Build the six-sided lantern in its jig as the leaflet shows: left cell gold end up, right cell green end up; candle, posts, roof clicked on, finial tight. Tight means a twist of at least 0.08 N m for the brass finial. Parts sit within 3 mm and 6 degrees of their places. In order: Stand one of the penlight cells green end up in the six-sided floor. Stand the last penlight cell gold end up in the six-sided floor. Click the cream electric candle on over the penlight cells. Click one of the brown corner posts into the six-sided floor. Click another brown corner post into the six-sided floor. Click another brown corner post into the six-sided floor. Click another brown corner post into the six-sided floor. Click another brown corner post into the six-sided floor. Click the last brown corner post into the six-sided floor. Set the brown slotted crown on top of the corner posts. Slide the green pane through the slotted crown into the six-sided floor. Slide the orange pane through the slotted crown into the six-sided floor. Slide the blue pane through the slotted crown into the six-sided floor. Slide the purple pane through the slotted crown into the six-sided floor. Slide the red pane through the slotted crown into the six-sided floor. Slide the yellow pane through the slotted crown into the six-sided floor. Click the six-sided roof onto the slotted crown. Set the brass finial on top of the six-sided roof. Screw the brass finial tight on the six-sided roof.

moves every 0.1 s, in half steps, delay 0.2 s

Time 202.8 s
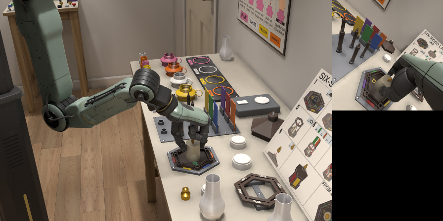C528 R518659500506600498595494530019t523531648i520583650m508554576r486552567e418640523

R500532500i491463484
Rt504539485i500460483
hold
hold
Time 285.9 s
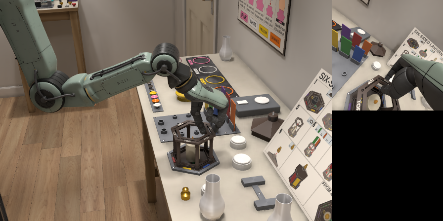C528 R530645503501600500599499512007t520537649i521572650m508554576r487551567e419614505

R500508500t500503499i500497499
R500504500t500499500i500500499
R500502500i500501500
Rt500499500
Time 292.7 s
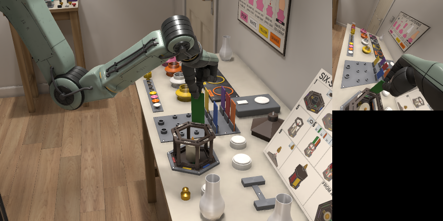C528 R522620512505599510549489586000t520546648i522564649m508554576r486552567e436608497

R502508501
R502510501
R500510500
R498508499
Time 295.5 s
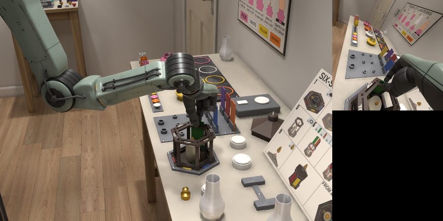C528 R522644512504600508549491587000t520545648i522565649m508554576r486552567e429611499

R499480502500502500500
R503462503500508500500i500502500m500500502r500498504
R516466514500522500500t500499501i499504501m500498508r500498506
R528480529499532502500t500499501i499504501m500499505r500499506
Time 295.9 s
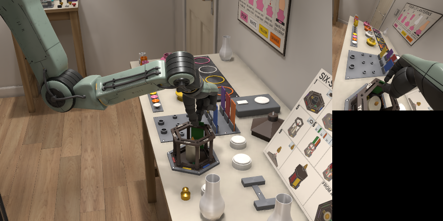C528 R522642512504600508549491587000t520542648i522567649m508554576r486552567e429611499

R536492541499536502500i499503501m500499508r500499507
R542496543498538499500t500499500m500500506r500499506
R544500544499538497500i500501500m500500506r500498505
R543500545501538498500r500499503
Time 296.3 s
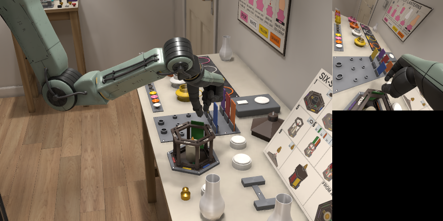C528 R528637518504600507567492574002t520541649i521572650m508553582r487550574e429611502

R543500545500538500500m500500502
R543498545498538499500
R545500546499540497500
R546500544499538497500
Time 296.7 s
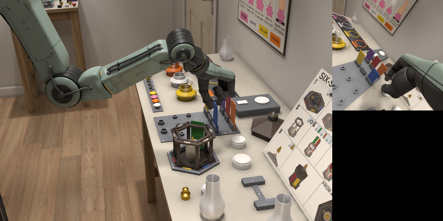C528 R537637527505600505585493552003t520540649i521573650m508552588r487548579e430611507

R544498544498538499500
R542500543498538499500
R538512537499538497500
R528524529499536497500
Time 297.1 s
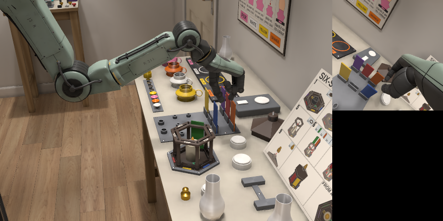C528 R547636537506600502597494525003t520540649i521573650m508552589r487548580e435609512

R514534516498522499500
R503538503
R499526497
R499510497
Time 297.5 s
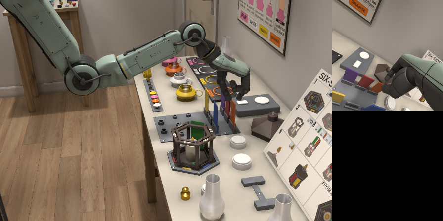C528 R553641543507600500600493501003t520540649i521573650m508552589r487548580e438607518

hold
hold
hold
hold
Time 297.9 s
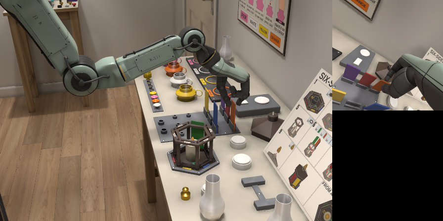C528 R553644543507600500600493501003t520540649i521573650m508552589r487548580e437608517

R498498499t500501500i500499500
Rt499505500i500496500
hold
Rt500504500i501495500
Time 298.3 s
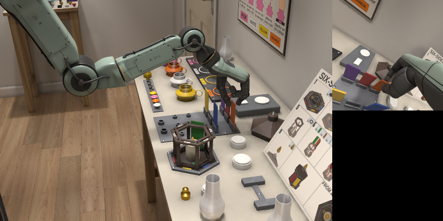C528 R553644543507600500600493501003t520540649i521572650m508552589r487548580e437608517

Rt500504500i500495500
Rt500504500i500495500
Rt500504500i500495500
Rt500501499i500498499
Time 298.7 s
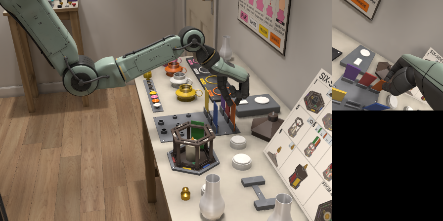C528 R553644543507600500600493501000t519546649i522566650m508552589r487548580e437608517

Rt501505498i501494497m500500499r500500498
Rt501508497i502491496m500500496r500500496
R500498500t501510497
R500480500t501510497i501492497m500500496r500500496
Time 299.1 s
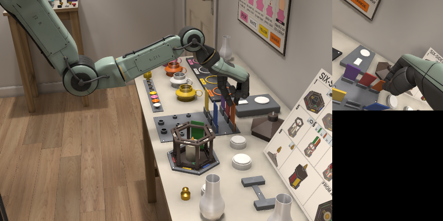C528 R553644543507600500600493501000t519546649i522564651m508552589r487548579e437608517

R498460499i501491497m500500496r500500497
R498448495t501508498m500500496r500500497
R493446489m500500496r500501497
R482454468
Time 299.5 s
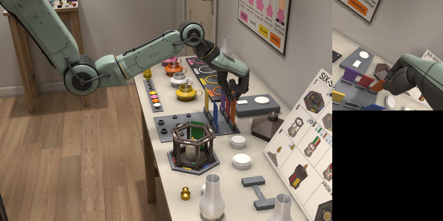C528 R553639543507600500600493501000t519548648i522565650m508552583r487548574e438607518

R470464447m500500496r500501497
R459468432501500498500
R454466422m500501497r500501497
R453466419
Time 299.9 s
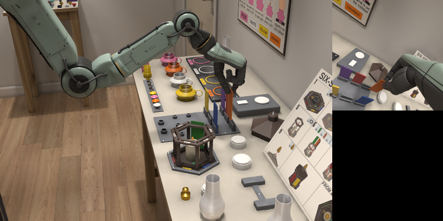C528 R548629534508600500600492501000t519548648i522565650m508553578r487550570e437608515

R453466419
R455466420500500500500m500501499r500502499
R455468424
R464474436
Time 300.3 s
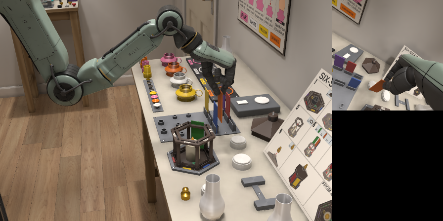C528 R537621516509600500600491501000t519548648i522565650m508554576r487550568e429611509

R471486451
R485506471498502499500
R493522489
R497520497
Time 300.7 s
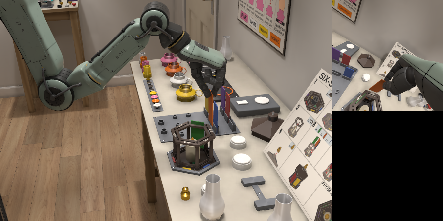C528 R530617503510600500600490501000t519548648i522565650m508554576r487552567e425612505

hold
hold
hold
hold
hold
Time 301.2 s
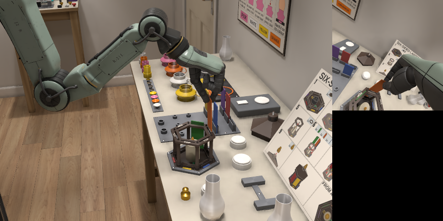C528 R529620503510600500600490500000t519548648i522565650m508554576r487552567e422613505

hold
R500502500497500501500
R500506500495500502500
R500508500
R500508500
R498508499
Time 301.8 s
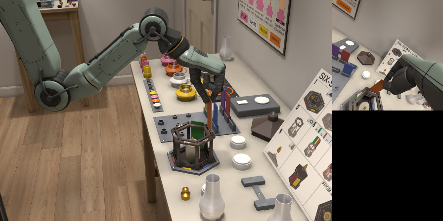C528 R529621503509600498600491500000t519548648i522565650m508554576r487552567e422613505

R498508499
hold
hold
hold
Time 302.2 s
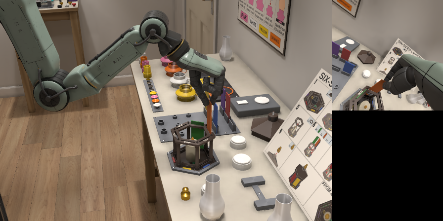C528 R529622502509600497600491501000t519548648i522565650m508554576r487552567e421613505

R500522500
R500546500
R499562502
R499566502
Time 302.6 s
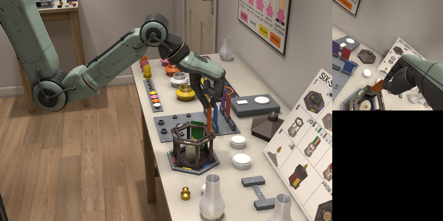C528 R529626502509600497600491501000t519548648i522565650m508554576r487552567e420613506

R500560500
R500544500
R498530499
R498522499
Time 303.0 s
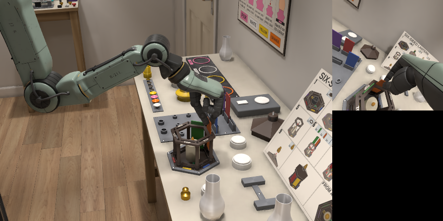C528 R530639503508600497600492501000t519548648i522565650m508554576r487552567e415614506

R500512500
R500504500
hold
hold
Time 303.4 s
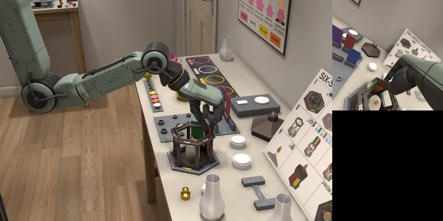C528 R529643503509600498600491501000t519548648i522565650m508554576r487552567e413615506

hold
R500500500t501504499i501495499
Rt500501500i500499500
Rt500499500i500501500
hold
Rt500499500i500501500
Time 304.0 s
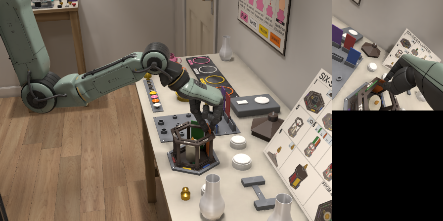C528 R529643502509600497600491501000t519547649i522566651m508554576r487552567e412615506

Rt500498500
Rt500494500i499505499m500500501r500500501
R500498500t500492500i499506499m500501504r500498505
R500482500m500498508r500499506
R501466504t501498500m500498509r500499506
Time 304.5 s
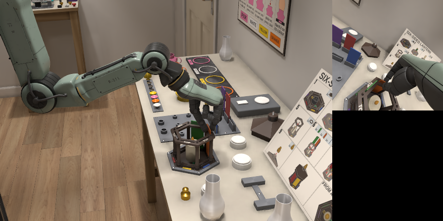C528 R529643502509600497600491501000t519545649i522567651m508554576r486552567e412615506

R506466519m500499507r500499506
R510476538501500503500r500498505
R515488563m500500503r500498505
R521498582502500501500
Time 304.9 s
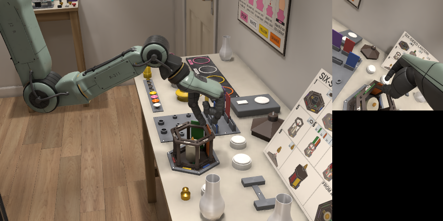C528 R530638504509600497600491500005t519539649i521573650m508553586r487550575e414615506

R524500594m500500502
R523500595502500501500
R522498591502498501500
R518502581
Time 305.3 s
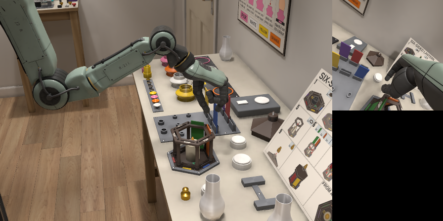C528 R534637521508600498600492500004t520539649i521573650m508553588r487548580e420614510

R513512558502500501500
R509526535
R503534514
R501536503503498499500
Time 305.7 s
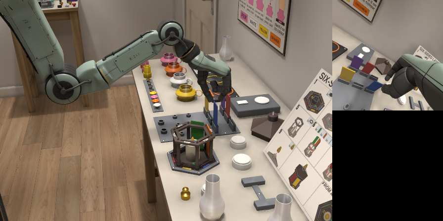C528 R538638538507600499600493501004t520539649i521573650m508553589r487548580e425612514

R500524500
hold
hold
hold
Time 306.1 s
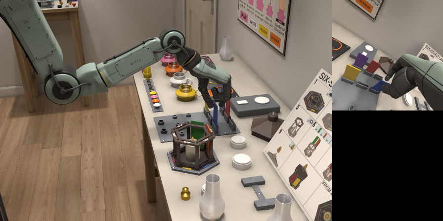C528 R539644540507600500600493501004t520539649i521573650m508553589r487548580e424612514

hold
Rt500503500i500498500
Rt500505500i501496500
hold
Rt500504500i501496500
Rt500504500i500496500
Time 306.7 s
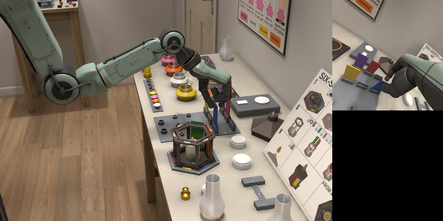C528 R539644540507600500600493501001t520542649i521571650m508553589r487548580e424612514

Rt500504500i500496500
Rt499504500i500496500
Rt500501500i500499500
Rt500504498i501496498m500500499r500500499
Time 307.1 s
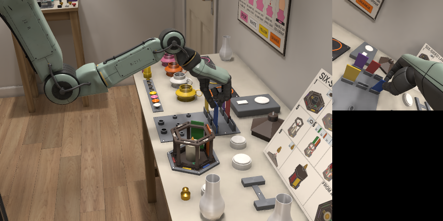C528 R539644540507600500600493501000t520546649i522567650m508553589r487548580e424612514

Rt501508497i501492497m500500496r500500496
R500488500
R498464499m500500496r500500496
R499442497500506500500m500500496r500500497
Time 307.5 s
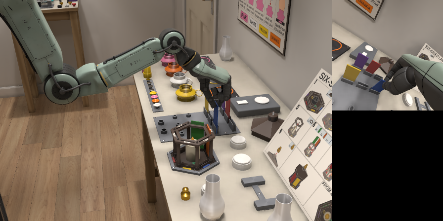C528 R539644540507600500600493501000t520548648i522566650m508553587r487548577e424612514

R499430496500516500500t501508497m500500496r500500497
R498426489500526500500m500500496r500500497
R494432476498534499500m500500496r500501497
R489442460498538499500
